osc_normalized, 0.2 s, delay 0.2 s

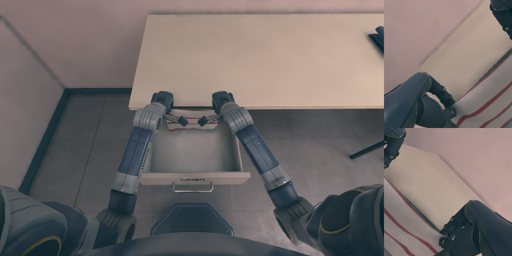R 549 -102 838, 31 0 -95, 93 19 30, 0, tips 16 34 123, 21 48 125, 4 47 126, -13 47 122, -28 49 109. L 548 96 838, 31 0 -95, -93 19 -30, 0, tips 16 -37 124, 21 -52 126, 9 -52 126, -13 -47 122, -28 -49 109. Base. Head 0 60. Camera 100 0 1450, 50 0 -87, 0 -100 0

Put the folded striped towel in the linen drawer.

[-0.067, 0.001, -0.062, 0.000, 0.000, 0.000, 1.00, 0.000, 0.000, 0.000, 0.000, 0.000, 0.000, 0.000, 0.000, 0.000, 0.000, 0.000, 0.000, 0.000, 0.000, 0.000, -0.068, -0.002, -0.057, 0.000, 0.000, 0.000, 1.00, 0.000, 0.000, 0.000, 0.000, 0.000, 0.000, 0.000, 0.000, 0.000, 0.000, 0.000, 0.000, 0.000, 0.000, 0.000, 0.000, 0.000, 0.000, 0.000, 0.000]
